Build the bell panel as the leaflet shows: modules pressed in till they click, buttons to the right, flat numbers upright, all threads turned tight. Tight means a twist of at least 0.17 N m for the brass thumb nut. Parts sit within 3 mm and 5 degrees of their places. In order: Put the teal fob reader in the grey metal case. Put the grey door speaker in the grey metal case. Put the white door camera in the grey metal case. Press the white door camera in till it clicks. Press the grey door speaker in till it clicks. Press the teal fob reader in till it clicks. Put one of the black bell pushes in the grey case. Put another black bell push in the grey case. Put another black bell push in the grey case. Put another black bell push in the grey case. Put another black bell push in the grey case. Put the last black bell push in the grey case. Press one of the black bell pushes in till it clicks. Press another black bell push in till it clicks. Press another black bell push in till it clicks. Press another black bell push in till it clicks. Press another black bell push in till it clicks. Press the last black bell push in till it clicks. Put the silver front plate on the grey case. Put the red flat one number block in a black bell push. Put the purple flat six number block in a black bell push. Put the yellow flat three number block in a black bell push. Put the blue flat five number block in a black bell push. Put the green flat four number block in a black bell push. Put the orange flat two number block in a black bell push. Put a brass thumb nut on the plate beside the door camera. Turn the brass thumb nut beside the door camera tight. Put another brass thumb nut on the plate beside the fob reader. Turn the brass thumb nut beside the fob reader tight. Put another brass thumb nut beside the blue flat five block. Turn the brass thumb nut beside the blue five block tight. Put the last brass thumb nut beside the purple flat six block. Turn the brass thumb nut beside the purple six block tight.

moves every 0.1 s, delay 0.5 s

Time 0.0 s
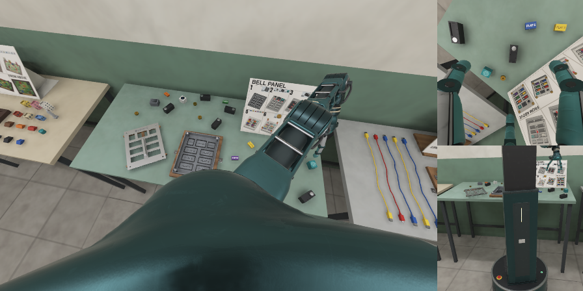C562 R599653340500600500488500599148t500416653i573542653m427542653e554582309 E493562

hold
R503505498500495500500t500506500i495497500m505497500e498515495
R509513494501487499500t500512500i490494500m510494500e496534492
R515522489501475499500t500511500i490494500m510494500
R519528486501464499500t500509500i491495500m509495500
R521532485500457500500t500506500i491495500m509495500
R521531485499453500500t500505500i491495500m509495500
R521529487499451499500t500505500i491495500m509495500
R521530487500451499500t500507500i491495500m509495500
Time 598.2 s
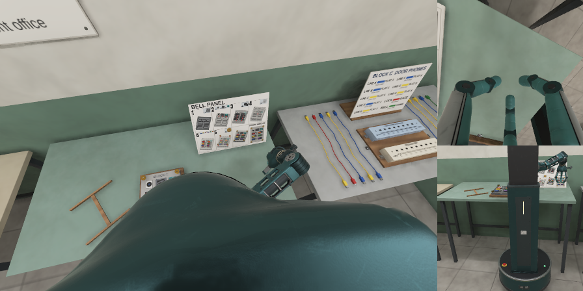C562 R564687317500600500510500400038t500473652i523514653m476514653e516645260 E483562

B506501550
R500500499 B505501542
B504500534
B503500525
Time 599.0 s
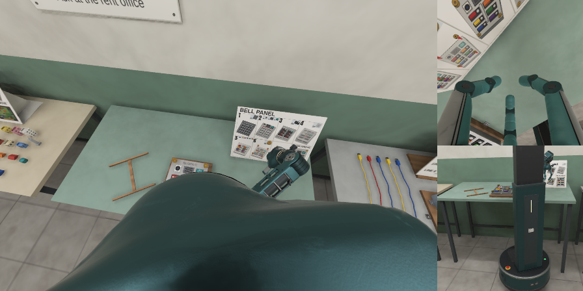C562 R564687317500600499510499400038t500473652i523514653m476514653e516645260 E483562

B475500536
B464499551
R500499497 B456498565
B450497573
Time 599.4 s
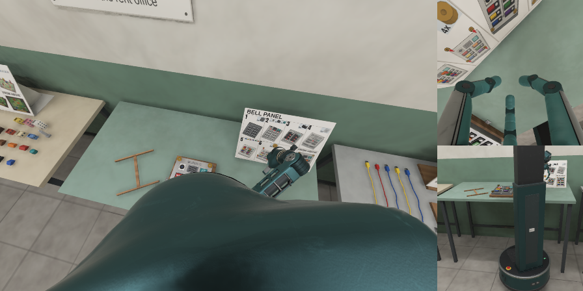C562 R564686317500600500510500400038t500473652i523514653m476514653e515645260 E483562

R500500499 B447496577
B447496576
B450496572
B455497564
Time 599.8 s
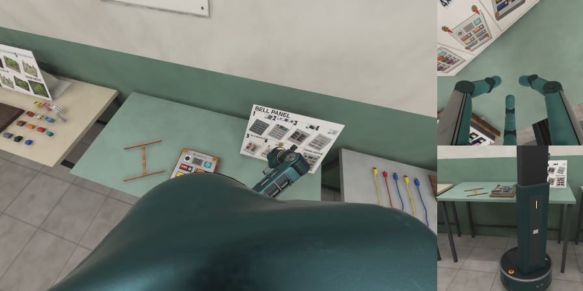C562 R565687316500600499510499400038t500473652i523514653m476514653e516645261 E483562

B463498552
B473499537
R500501502 B484499522
B494499506
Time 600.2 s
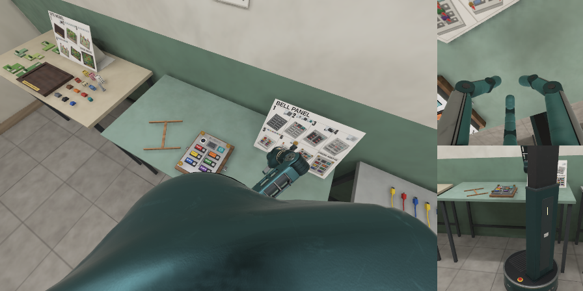C562 R564686317500600500510500400038t500473652i523514653m476514653e515645263 E483562

R501501502 B499499492
B499499481
B498499471
B497500461
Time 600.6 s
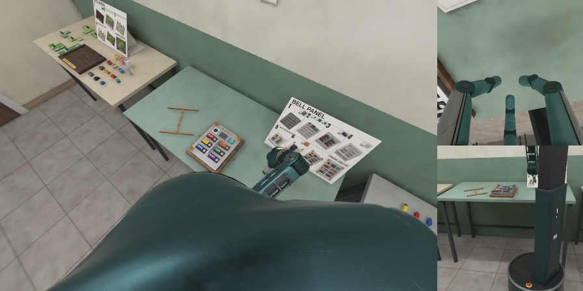C562 R564686318500600500510500400038t500473652i523514653m476514653e515645263 E483562

B495500452
R501500499500501500500 B494500444
B494500437
R500500500 B493500431
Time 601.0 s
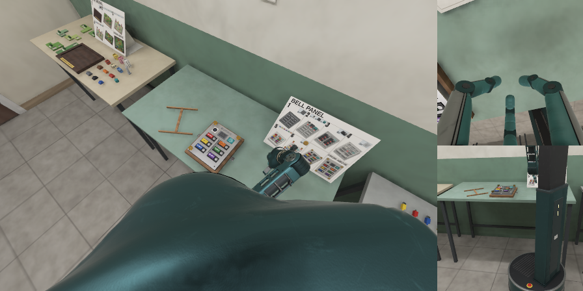C562 R565687316500600499510499400038t500473652i523514653m476514653e515645260 E483562

B492500426
B492500421
B492500417
B491500415
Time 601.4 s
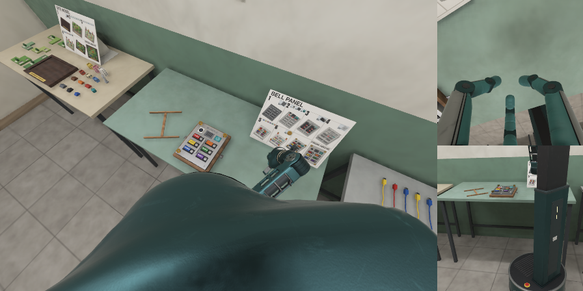C562 R565687317500600500509500400038t500473652i523514653m476514653e514645261 E483562

R500500500 B491500414
B491500413
B492500415
B492500418
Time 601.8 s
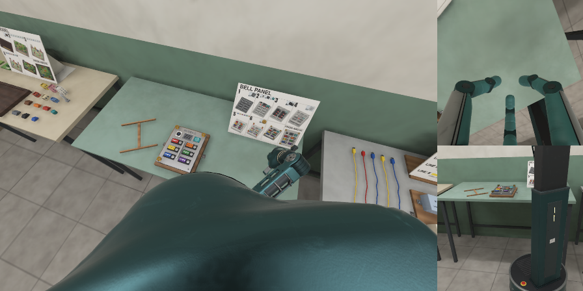C562 R565687316500600499509499400038t500473652i523514653m476514653e514645261 E483562

B492500422
B492500427
B493500433
B494500441
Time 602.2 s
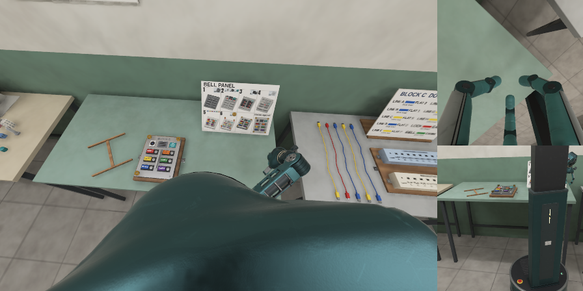C562 R565687316500600499509499400038t500473652i523514653m476514653e514645261 E483562

B494500449
R499500501 B495500458
B497500468
B498499478
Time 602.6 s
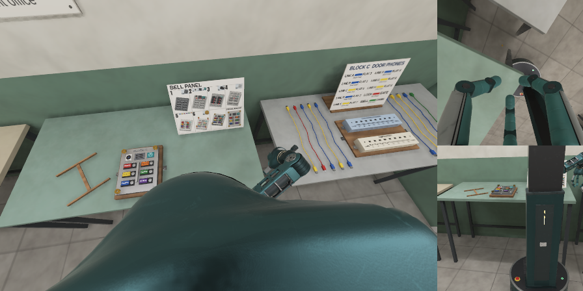C562 R565687316500600500509500400038t500473652i523514653m476514653e514645261 E483562

R499500501 B498499489
R498500501
hold
hold
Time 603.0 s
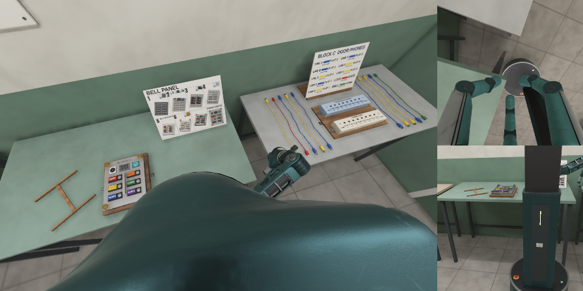C562 R565687317500600500509500400038t500473652i523514653m476514653e515645261 E483562

hold
R488500498500493500500 B500500500
R474499496499486500500
R458499493499477500500
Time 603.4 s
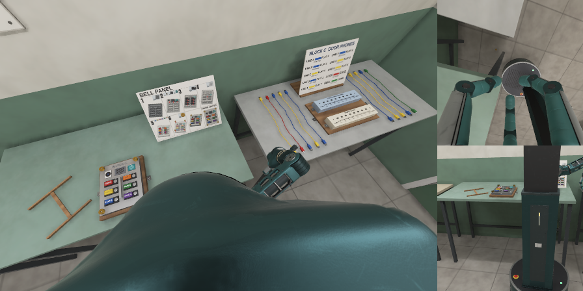C562 R564687317500600500509500400038t500473652i523514653m476514653e515645261 E483562

R447498491499470500500
R442498490499465499500
R441499491499463499500
R441500492500463499500
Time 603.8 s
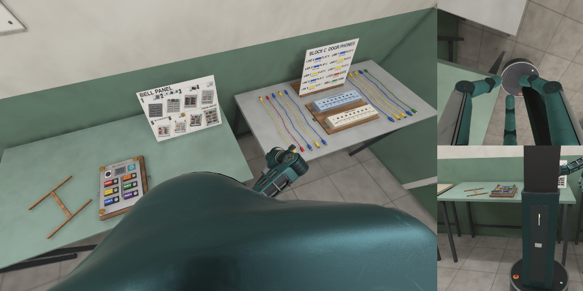C562 R561687316500600499515499401038t500473652i523514653m476514653e514645260 E483562

R442501493500464499500
R441503494501464499500
R441504494502464498500
R442504493504464498500
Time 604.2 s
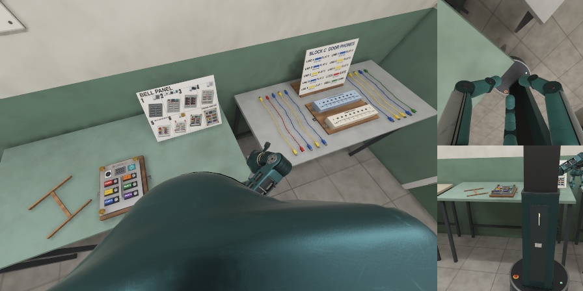C562 R540686313503600499555497417038t500473652i523514653m476514653e505647255 E483562

R444503494506463498500
R446503494507461497500
R448503495509460496500
R451502496511458495500
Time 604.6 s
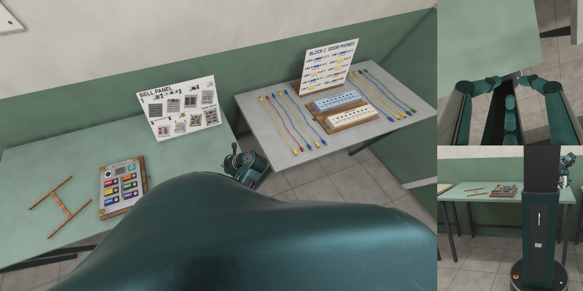C562 R516686310506600502589495455038t500473652i523514653m476514653e497648248 E483562

R453501497513456494500
R456499499515455494500
R458498500516454494500
R460497500517454493500
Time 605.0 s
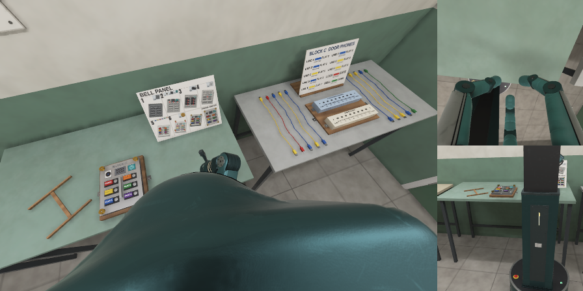C562 R493688308508599514599491507038t500473652i523514653m476514653e495648240 E483562

R461497499517454493500
R463497497517454492500
R464497494517454492500
R466497490516454491500
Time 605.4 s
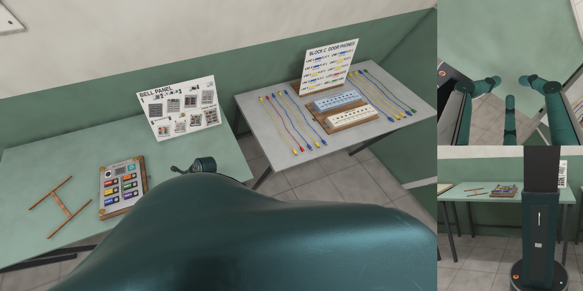C562 R474688308501593537576475561038t500473652i523514653m476514653e498648235 E483562

R468498487515453490500
R470499484515453490500
R472499481514454489500
R474500478513454488500
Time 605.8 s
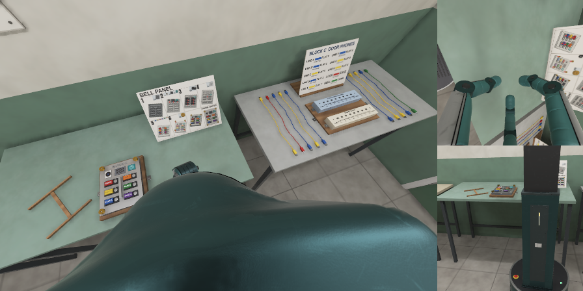C562 R457686307481583553521450584038t500473652i523514653m476514653e501648236 E483562

R476500477513453487500
R479501475512453487500
R481501474512454486500
R483502473511454485500
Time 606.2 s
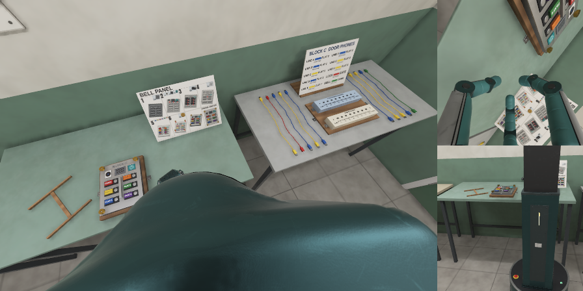C562 R444685301457575550460435564038t500473652i523514653m476514653e504648237 E483562

R484502471510454484500
R485503469509454483500
R486503468509454482500
R486501467509454482500
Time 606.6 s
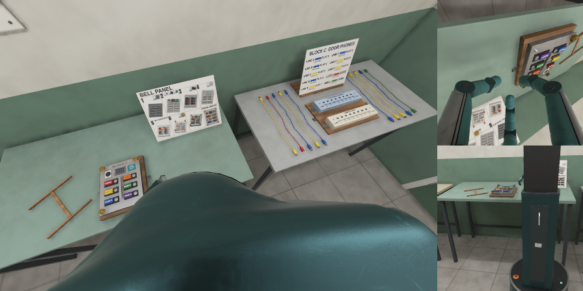C562 R434685291444577530421439510038t500473652i523514653m476514653e505648240 E483562

R485500465508454482500
R482498462508455483500
R480496459507456485500
R477495456507457487500
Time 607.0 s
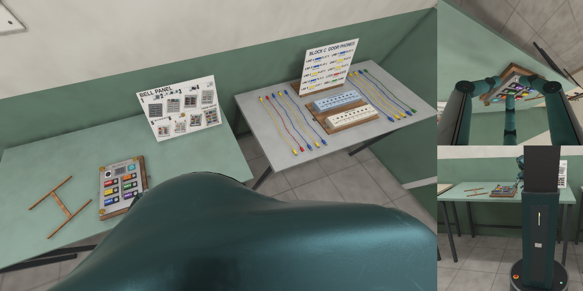C562 R427687278452587507423462449038t500473652i523514653m476514653e502648244 E483562

R475494454506458489500
R473494452505459491500
R471494451504460494500
R471496450503462496500
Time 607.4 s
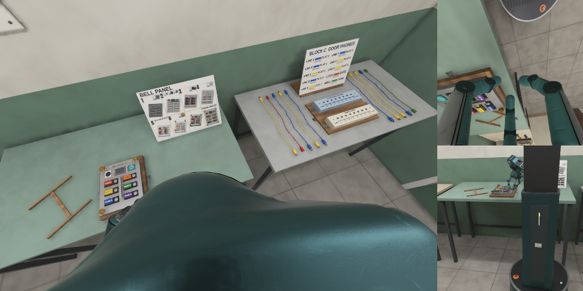C562 R421687263476597494465486407038t500473652i523514653m476514653e493648246 E483562

R471498449502464498500
R471502448501466500500
R472508449501467501500
R474519453501470501500
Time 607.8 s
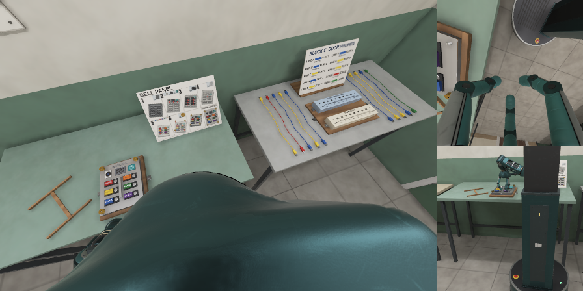C562 R411684243495600495523496403038t500473652i523514653m476514653e481647243 E483562

R478531461501474501500
R487545478501483500500
R496553493500493500500
R501548501
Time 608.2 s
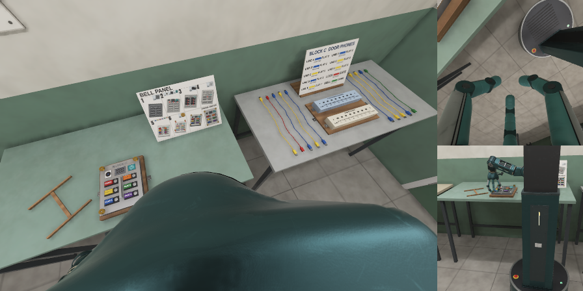C562 R399684222500600498568499427038t500473652i523514653m476514653e470644236 E483562

R501536502498500502500
R500520501
hold
hold
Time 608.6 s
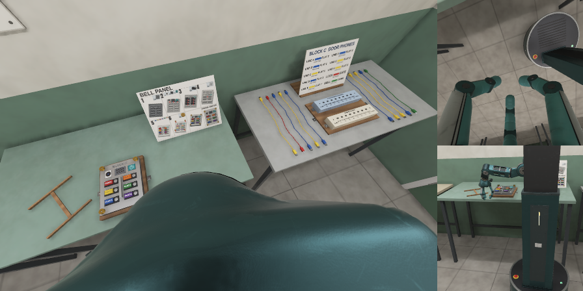C562 R392699209502600502588500452038t500473652i523514653m476514653e465641230 E483562

R501500501
hold
hold
hold
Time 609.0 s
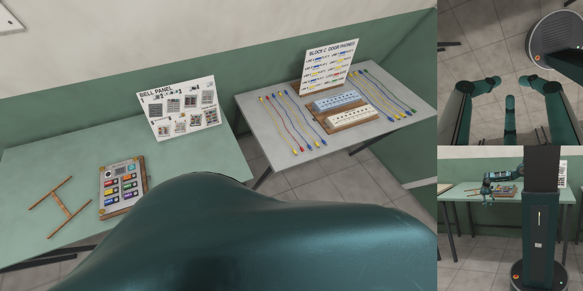C562 R391711209500600501588500453038t500473652i523514653m476514653e464641230 E483562

R500501500
R500503500
R500506500e500507500
R500509500e500512501
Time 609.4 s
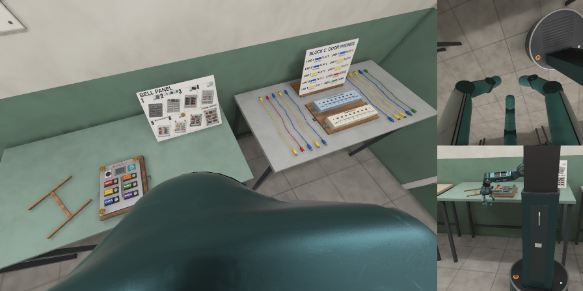C562 R392711209500600500588500452038t500473652i523514653m476514653e465641230 E483562

R500513500e500516501
R500516500e500517500
R500520500e500520500
R500522500e500521500
R500525500e499521500
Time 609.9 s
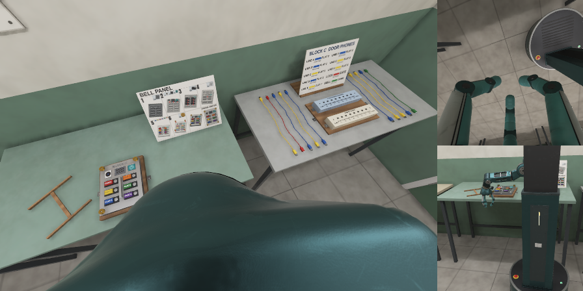C562 R392712209500600500588500452038t500473652i523514653m476514653e465641230 E483562

R500526500e499521500
R500525500e499521500
R500522500e500521500
R500520500e500521500
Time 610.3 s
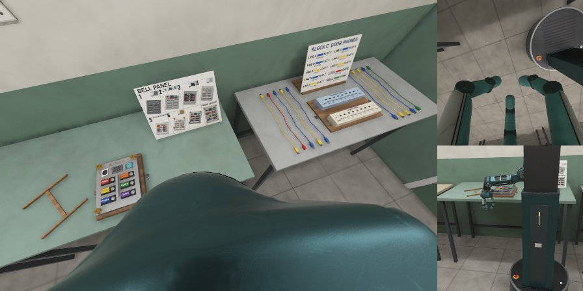C562 R392711209500600500588500452038t500473652i523514653m476514653e465641230 E483562

R500520500e500521500
R500521500e500521500
R500521500e500521500
R500521500e500521500
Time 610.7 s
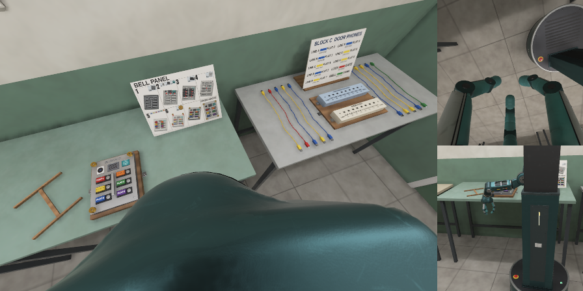C562 R392713209500600500588500452038t500473652i523514653m476514653e464641230 E483562

R500520500e500521500
R500520500e500521501
R500520500e500521501
R500520500e500521501
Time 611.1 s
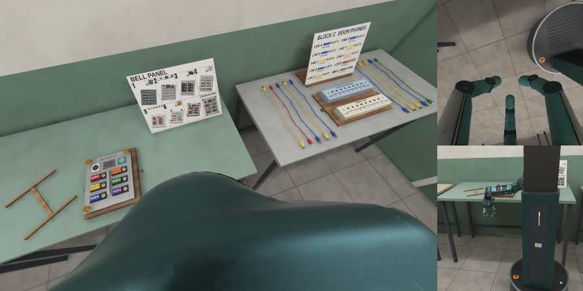C562 R392713209500600500588500452038t500473652i523514653m476514653e464641230 E483562

R500522500e500521500
R500522500e500521500
R500521500e500522500
R500520500e500522501
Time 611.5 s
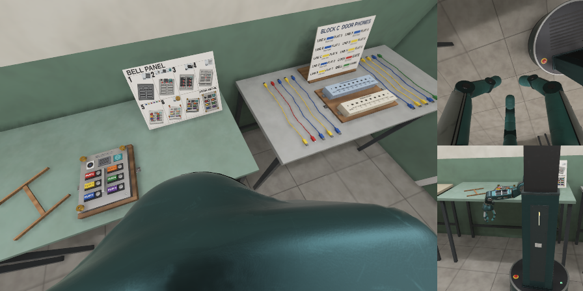C562 R392713209500600500588500452038t500473652i523514653m476514653e464641230 E483562

R500521500e500522501
R500522500e500522500
R500522500e500522500
R500521500e500522501
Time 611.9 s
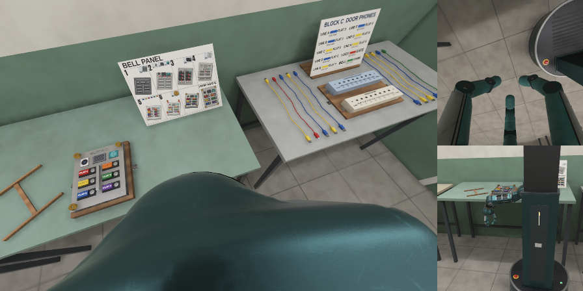C562 R392713209500600500588500452038t500473652i523514653m476514653e464640230 E483562

R500522500e500522501
R500522500e500522501
R500522500e500522500
R500522500e500522500
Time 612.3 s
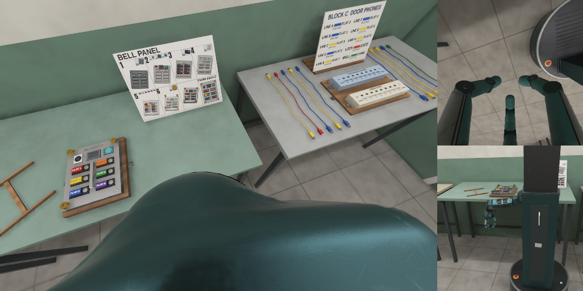C562 R392713209500600500588500452038t500473652i523514653m476514653e464641230 E483562

R500521500e500522501
R500521500e500522501
R501522500e500522501
R501522500e500522501
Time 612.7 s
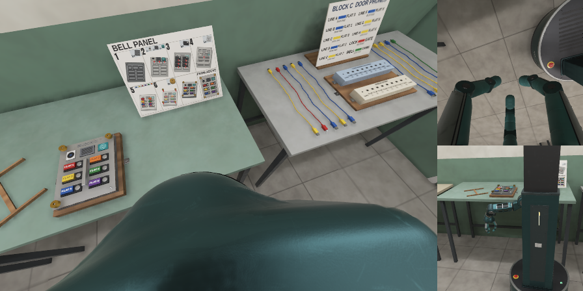C562 R392713209500600500588500452038t500473652i523514653m476514653e464641230 E483562

R500522500e500522500
R500522500e500522500
R500522500e500522500
R500521500e500522500
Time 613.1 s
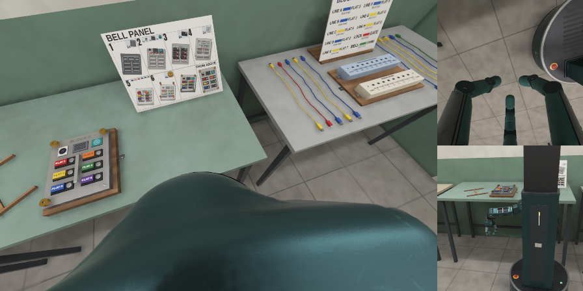C562 R391713209500600500588500452038t500473652i523514653m476514653e464641230 E483562

R500521500e500522500
R500522500e500522500
R500522500e500522500
R500520500e500522501
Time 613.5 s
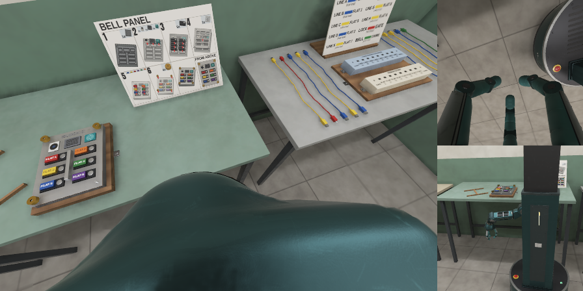C562 R392713209500600500588500452038t500473652i523514653m476514653e464641230 E483562

R500517500e501522501
R500515500e501521501
R500511500e500515501
R500508500e500508501
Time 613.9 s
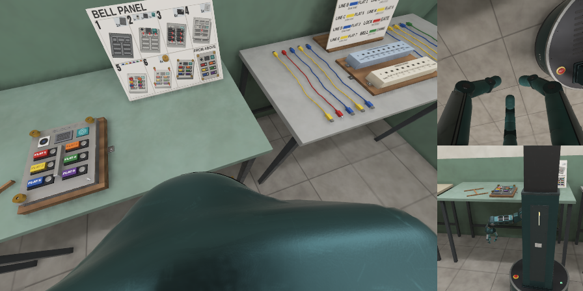C562 R392713209500600500588500452038t500473652i523514653m476514653e464641230 E483562

Re500503500
hold
hold
hold
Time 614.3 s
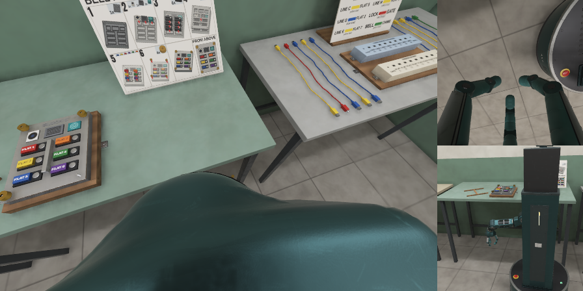C562 R392711209500600500588500452038t500473652i523514653m476514653e465641230 E483562

R500502500
R500504500e500503500
R500507500e500507501
R500511500e500512501
R501514500e500515501
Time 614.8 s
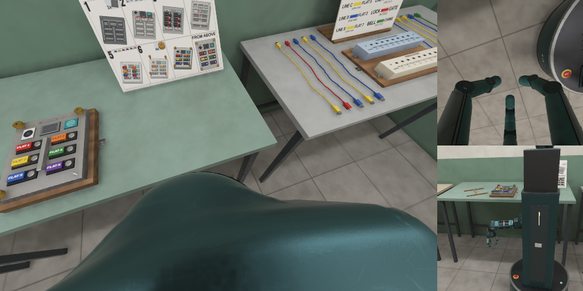C562 R392711209500600500588500452038t500473652i523514653m476514653e465641230 E483562

R500517500e500518501
R500520500e500520501
R500524500e499521500
R500527500e499521500
